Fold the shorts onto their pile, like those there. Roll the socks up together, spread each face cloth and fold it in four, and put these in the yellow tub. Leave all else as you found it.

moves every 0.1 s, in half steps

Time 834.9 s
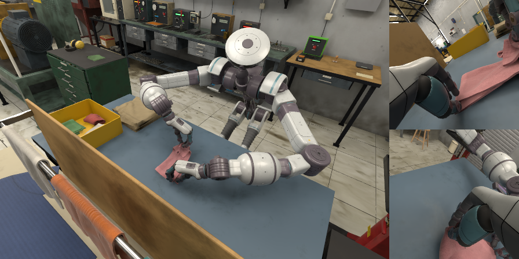C537 R494686462500600500593500464002t522548652i529570654m505570653e429652571 L486697410457590509588544482012t522458654i530425655m506426655e643662414

R499508499 L494512483
R499506499 L496512487t495511501
hold
Lt494510501
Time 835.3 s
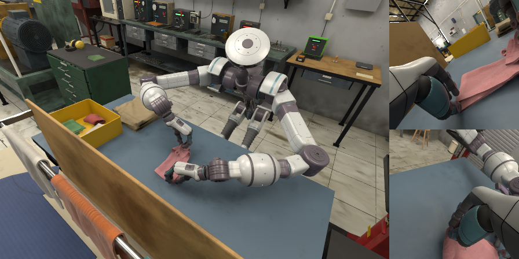C537 R494687462500600500593500463002t522548652i529570654m505570653e429653571 L485697408457590509588544482013t522459653i530425655m506426655e642662414

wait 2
L499512499499500496500
L499512499499500490500e489478494
R497502497 L496512499497500483500
R496502496 L496512499496500479500
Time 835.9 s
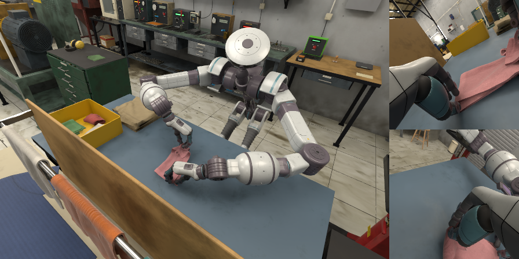C537 R494687462500600500593500463002t522548652i529570654m505570653e429653571 L485697408461592508590540482013t521459653i530425655m506426655e640658413

R497502494 L494512500496500476500
R499500496 L496512501494500475500t497510502
R499500496 L496512501496500476500
R499500496 L497512500496500479500
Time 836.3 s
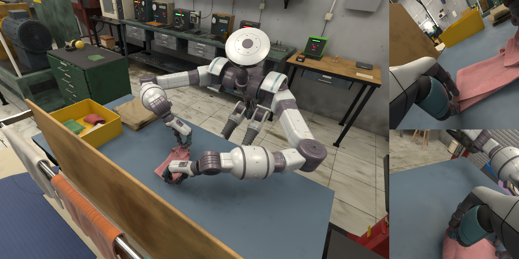C537 R493687461500600500593500463002t522548652i529570654m505570653e429653570 L484697409477597505595523480014t519460653i530425655m506426655e633651412

L499512499497500483500t499509501
R500500497 L500512500497500489500t500509501
R497492494 L501512499499500493500t500507501
R497484492 Lt501506502
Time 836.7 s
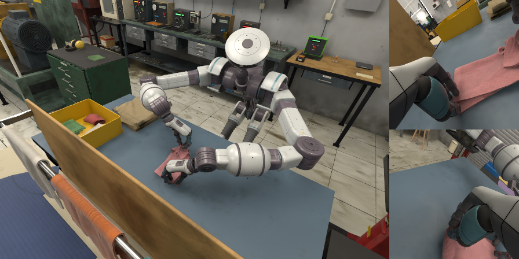C537 R493686461500600500593500463002t522548652i529570654m505570653e429653569 L484698409486599503597515480016t519462653i530425654m506426655e629648412

R494474486 Lt502499500i500501500m500501500
R494468483 Lt502493499i500504499m500502499
R491464477 Lt502493498m500503499
R491468477 Lt501496499
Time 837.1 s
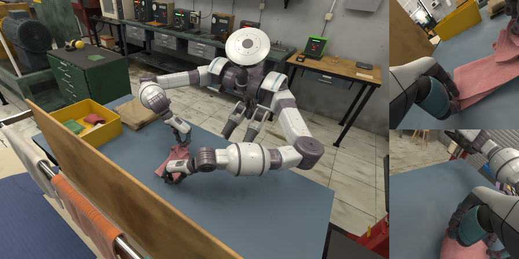C537 R492680457500600500593500464001t522548652i529570654m505570653e430650566 L485698408486599503597514480008t521456652i530428654m506427654e629648412

R488472475e504480479 Lt501501500i500501500m500501500
R488478475 Li500500501m500499501
R487486473 Lt500503501
R490496473 Li500499500
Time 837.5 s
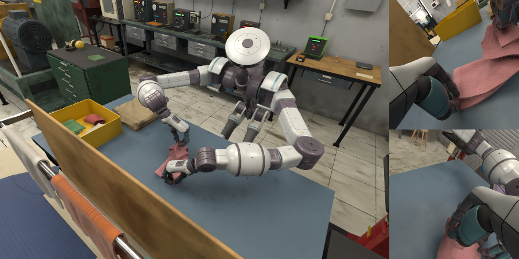C537 R490675452500600501593500463001t522548652i529570654m505570653e431647561 L485698409486599503597514480007t521455652i530429654m506428654e629648412

R488500472 Lm500501500
R487500470
R486500469
R487502468
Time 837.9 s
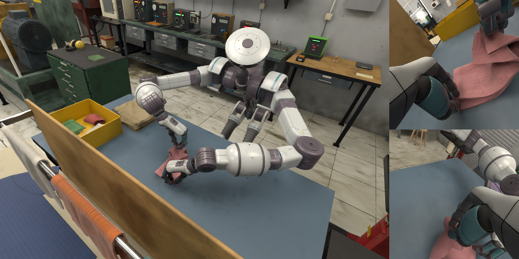C537 R488675447500600501593500463001t522548652i529570654m505570653e432647557 L485698409486599503597514480007t521456652i530428654m506428654e629648412

R487504468
R487506468e508494474
R488506469e507492479
R490506473
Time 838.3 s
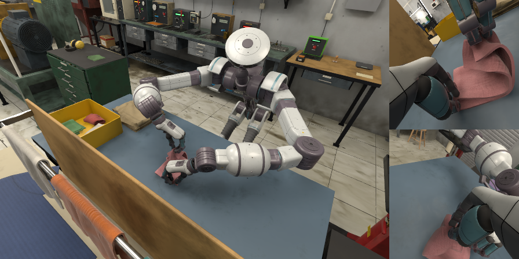C537 R485676440500600501593500464001t522548652i529570654m505570653e434647552 L485698409486599503597514480007t521456652i530428654m506429654e629648412

R491506480
R494504486
hold
R499500496
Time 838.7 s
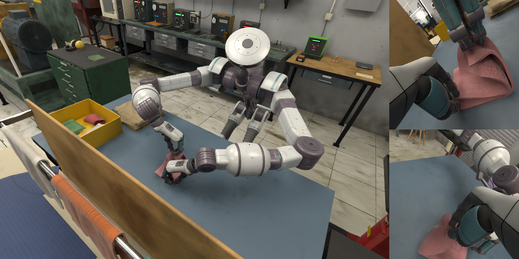C537 R484677437500600501593500464001t522548652i529570654m505570653e435647549 L485698409486599503597514480007t521456652i530428654m506429654e629648412

hold
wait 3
R497504494
R494506489
R493510482
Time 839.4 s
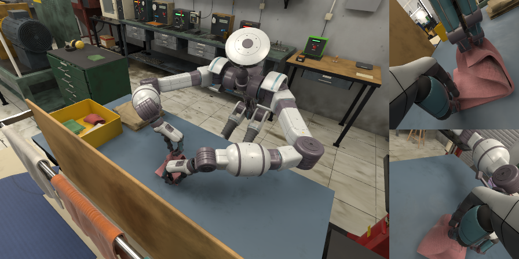C537 R483677436500600501593500464001t522548652i529570654m505570653e435647548 L485698409486599503597514480007t521456652i530428654m506429654e629648412

R491512477
R491514477
R491514477 L501506499
R491514477 L504502499
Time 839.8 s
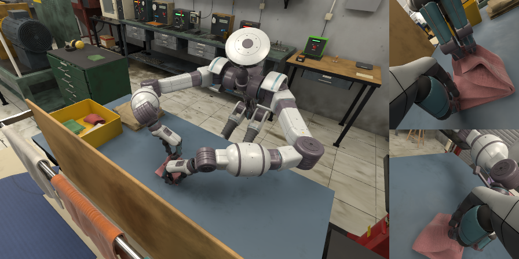C537 R482680432500600501593500464001t522548652i529570654m505570653e437648545 L485698409486599503597514480007t521456652i530428654m506429654e629648412

R491514480 L507498496501500501500
R494514483 L514486491501500504500e520492500
R494514486 L521476487500500506500m500499500
R496514484 L527470484500500506500t500502500i500499500
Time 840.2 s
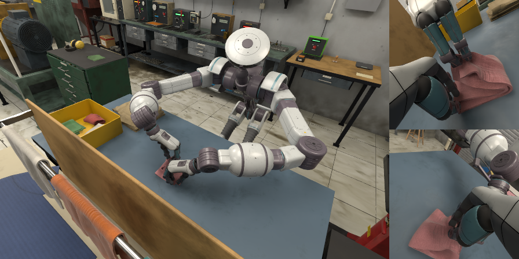C537 R480682428500600501593500464001t522548652i529570654m505570653e438649542 L487695407484599503597516480009t521457653i530427654m506428654e632647412

R494516483 L528474486501500504500i500498500m500497500
R491520480 L531478483501500504500t500504500i500495500m500495500
R491522480 L534480480t500502500i500497500m500496500
R493526479e508504486 L541482481501500501500t500504500i500496500m500495500
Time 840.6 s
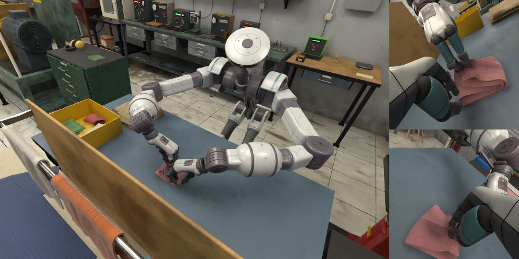C537 R479686425500600501593500464001t522548652i529570654m505570653e440651539 L493691404481598504596519480017t521461653i530423654m506424654e639647412

R493526479e508504486 L545486483501500501500m500497500
R491526480e508506486 L544488484t501503500i500497500m500497500
R493524482e508508486 L539492483501500501500m500498500
R494518486 L530494487
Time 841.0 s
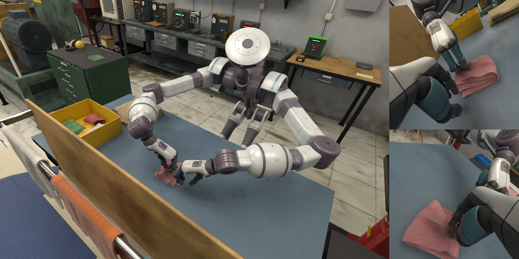C537 R477691421500600501593500464001t522548652i529570654m505570653e442652536 L501688400480598504596521480023t521464653i530420654m506420654e647646413

R496514490 L521498490501500501500
hold
L504500499
hold
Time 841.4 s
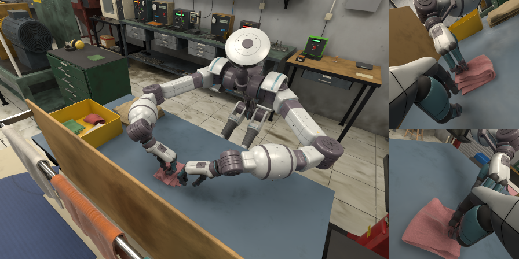C537 R477693420500600501593500464001t522548652i529570654m505570653e442653535 L504688399479598505596521480024t522464653i530420654m506419654e649647413

hold
R500504500499500499500
R499508499
R499512499499500496500
R499514499497500494500
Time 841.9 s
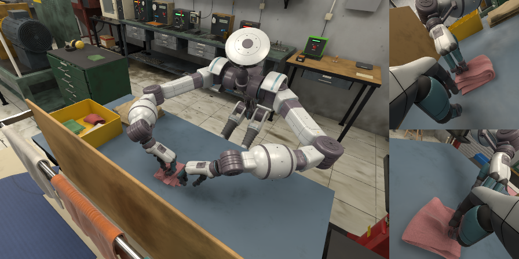C537 R477694419501600500593499464001t522548652i529570654m505570653e442654535 L504688399479598505596521480024t522464653i530420654m506419654e649647413

R499516499499500493500
R500514497497500494500
R500512497499500496500
R501510499m501492497
